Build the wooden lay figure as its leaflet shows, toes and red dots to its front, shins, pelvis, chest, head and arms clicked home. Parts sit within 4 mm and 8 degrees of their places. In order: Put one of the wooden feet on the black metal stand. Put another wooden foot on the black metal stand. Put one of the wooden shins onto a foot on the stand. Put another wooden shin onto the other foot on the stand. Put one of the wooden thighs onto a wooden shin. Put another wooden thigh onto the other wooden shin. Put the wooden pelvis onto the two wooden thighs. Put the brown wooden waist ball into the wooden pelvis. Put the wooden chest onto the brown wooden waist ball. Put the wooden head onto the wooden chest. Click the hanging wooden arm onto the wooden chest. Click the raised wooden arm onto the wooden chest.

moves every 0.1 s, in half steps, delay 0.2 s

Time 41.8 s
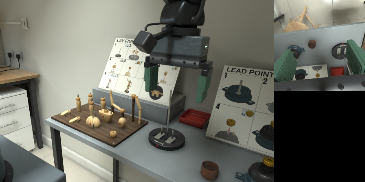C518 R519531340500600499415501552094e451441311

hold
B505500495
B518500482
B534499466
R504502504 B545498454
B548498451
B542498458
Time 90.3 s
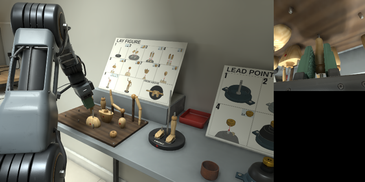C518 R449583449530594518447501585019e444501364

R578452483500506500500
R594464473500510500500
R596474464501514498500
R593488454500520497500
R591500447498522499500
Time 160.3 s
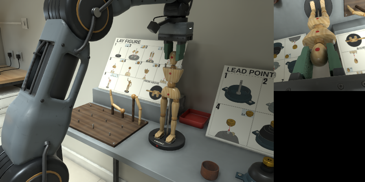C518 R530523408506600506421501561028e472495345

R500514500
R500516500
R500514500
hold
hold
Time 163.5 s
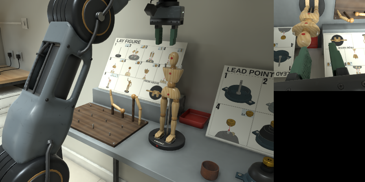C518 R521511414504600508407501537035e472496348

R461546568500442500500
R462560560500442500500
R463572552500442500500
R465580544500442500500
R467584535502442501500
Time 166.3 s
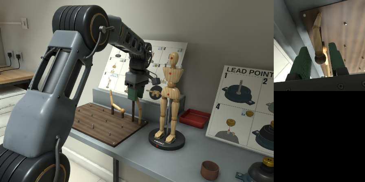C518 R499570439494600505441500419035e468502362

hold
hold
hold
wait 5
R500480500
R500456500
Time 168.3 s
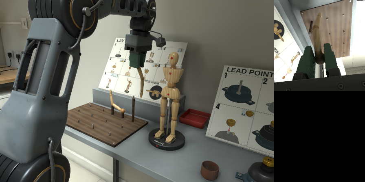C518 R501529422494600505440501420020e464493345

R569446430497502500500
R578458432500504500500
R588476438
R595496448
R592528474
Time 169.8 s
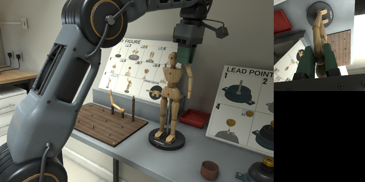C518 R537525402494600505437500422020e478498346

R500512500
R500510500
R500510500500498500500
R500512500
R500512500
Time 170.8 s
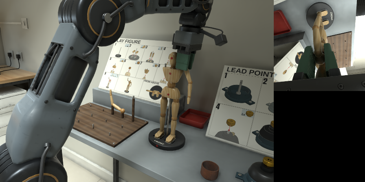C518 R537530402494600505438501422020e477497345

hold
R500500500
hold
hold
R500500500500500500510
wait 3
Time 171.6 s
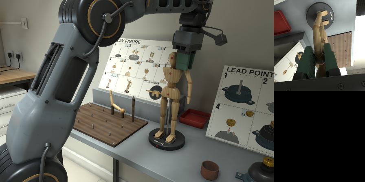C518 R537529402494600505438500422020e477497345

hold
hold
R502488501495500496500
R503478500493500492500
R505474497492500491500
R505478494493500492500
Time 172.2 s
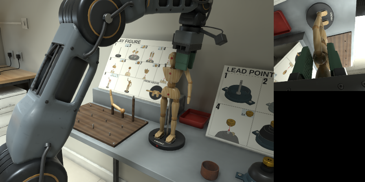C518 R537529402495600504438500422030e478497346

R503488497497500495500
R500496500
R500498500
R500500500500500500478
R500500500
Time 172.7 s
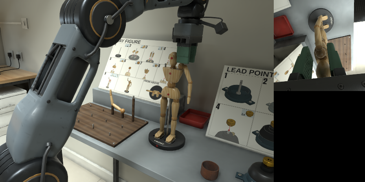C518 R538524401501600499438500422030e478498347

hold
hold
hold
hold
hold
hold
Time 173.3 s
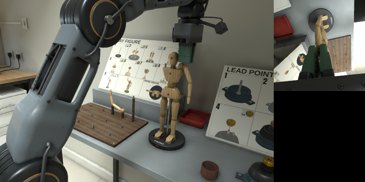C518 R538524401501600499438500422006e478498347

hold
R500506500
R500510500
R500514500
R500516500
R502520501
R502526501
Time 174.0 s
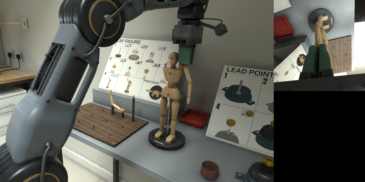C518 R538525401501600500438501422005e477497346

hold
hold
R500508500
R501492498
R505474497
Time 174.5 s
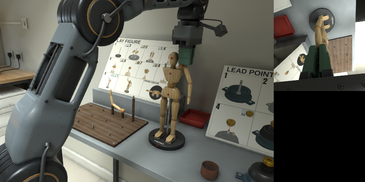C518 R538526401501600501438502422005e477497346

R505456494498500499530
R496450499
R477452512500498500500
R451464535
R429484556500496500500
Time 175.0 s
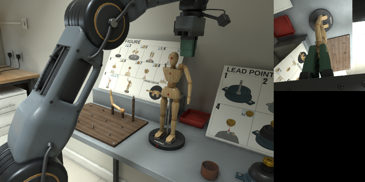C518 R537517401501600499437500422006e479499349

R422508568
R424524570
R429540569500498503500
R433552567502496501500
R439562564500496500500
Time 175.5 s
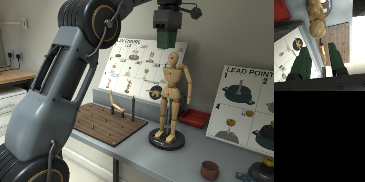C518 R521516415501600499439500421036e474499353

R441566561
R447574557502498501500
R450578552502498501500
R451580548
R451584545500498500500
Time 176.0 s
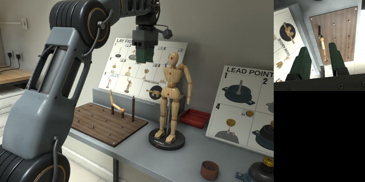C518 R504534433501600499442500419036e468500359

R453588542
R454590538500498500500
R457590532502496501500
R459586529
R467568519
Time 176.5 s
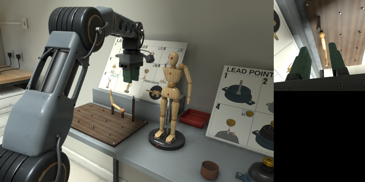C518 R492557445501600499443500418036e464504366

R476548511
R489524504
hold
R500498500
hold
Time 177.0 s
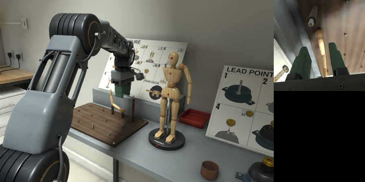C518 R485571449501600500444500417036e463506369

hold
hold
R500516500
R499534502
R496550502
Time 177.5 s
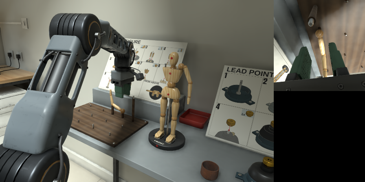C518 R485572449501600500444500417036e463506369

R495554503
R496548502
R497536500
R498518499
R500506500
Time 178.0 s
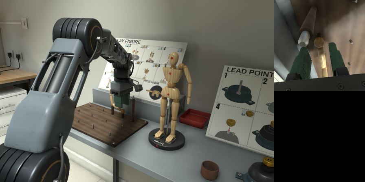C518 R484584449501600500444500417036e464508372

hold
hold
R500510500
R500522500
R500528500
R500524500
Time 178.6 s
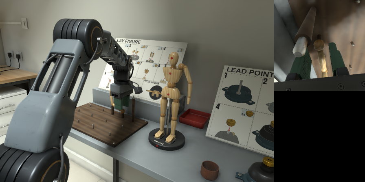C518 R484586449501600500444500417036e464509373

hold
R500504500
hold
R500500500498500499464
hold
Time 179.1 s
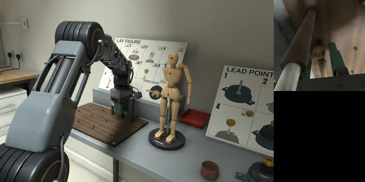C518 R484590450500600500444500417036e464510373

hold
hold
hold
hold
hold
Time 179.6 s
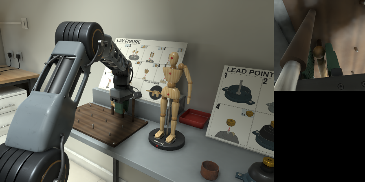C518 R484590449501600499444500417021e464510374

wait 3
R500480500
R501458498
R508432493
R517416488
R525404479500502500500
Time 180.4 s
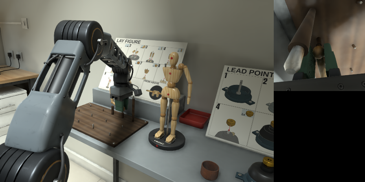C518 R485584449501600499444500417020e463508371

R530400473
R535400466500502500500
R539402464500502500500
R543404460500502500500
R543408455500504500500
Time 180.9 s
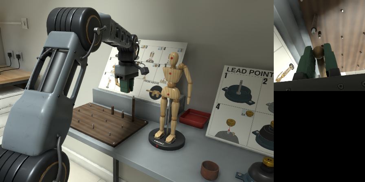C518 R492559442501600500443501418020e464501362

R547412451
R553416447499504502500
R559422445
R563430443498504499500
R570440441
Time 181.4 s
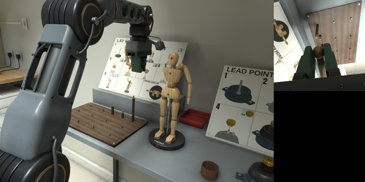C518 R503537431501600500441501420020e466498355

R572454439500504500500
R560472451
R543482463
R522492482
R508498493498500499500
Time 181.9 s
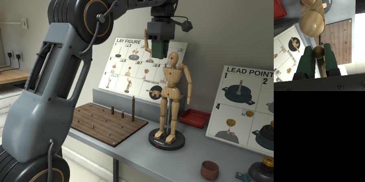C518 R521522414500600500438500421020e472497350

hold
hold
hold
R500506500
R500510500
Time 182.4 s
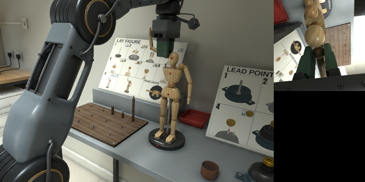C518 R522522413501600499438500421020e472497350

R500512500
R500512500
R500510500
R498510499
R500510500500498500500
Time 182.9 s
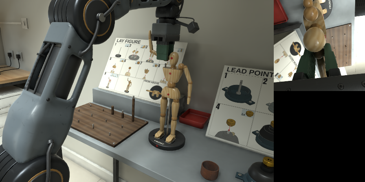C518 R522525413501600499438500421020e472497349

R500512500
R500512500
R500510500
R500510500
R500512500
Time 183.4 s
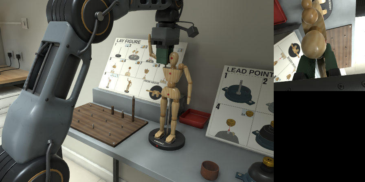C518 R522528413501600499439500421020e471496348

R500512500
R500512500
R500514500
R500500500
hold
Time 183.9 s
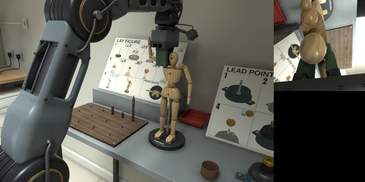C518 R522529413502600500439501421020e471496348

hold
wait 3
R500504500
R500508500
R502512501
R502516501
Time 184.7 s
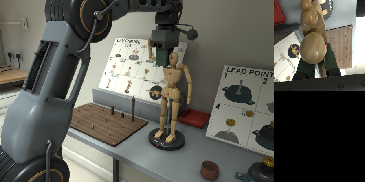C518 R522529413501600500439500421020e471496348

R502518501
R500520500
hold
R500518500
hold
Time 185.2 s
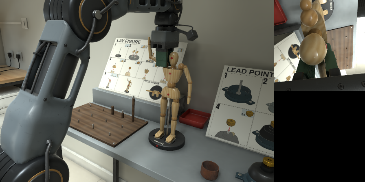C518 R522530413502600500439501421020e471496348

hold
R500506500
R502498501
R500496500
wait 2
R500496500500500500510
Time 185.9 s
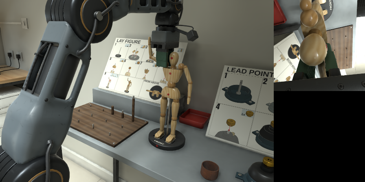C518 R522530413501600499439500421020e471496348

hold
hold
hold
hold
hold
hold
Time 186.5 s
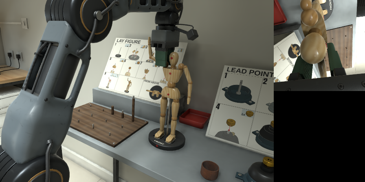C518 R522529413501600500439500421030e471496348

hold
R500482500
R500462500
R500450500
R497448497500500500540
R484450482500500500540
R467458461500500500540
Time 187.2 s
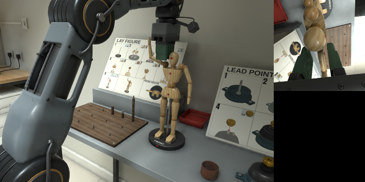C518 R522521413501600500439500421030e473497350

R449476439500500500540
R439494426500500500537
R440512418
R446524421
R460524438
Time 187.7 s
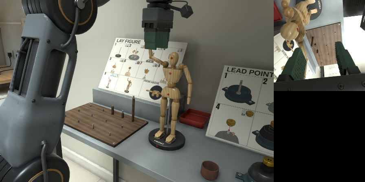C518 R511515399501600500439501421066e459490333

R473516458
R486510479
hold
hold
hold
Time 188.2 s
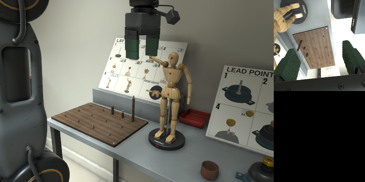C518 R503520387501600500439501421080e451488322

hold
hold
hold
hold
hold
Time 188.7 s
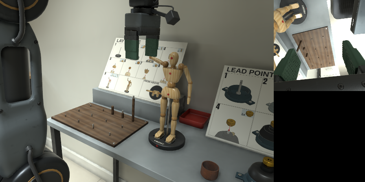C518 R503520387501600500439500421080e452488323

hold
hold
hold
hold
hold
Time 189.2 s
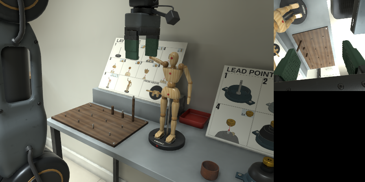C518 R503520387501600500439500421080e452488323

done
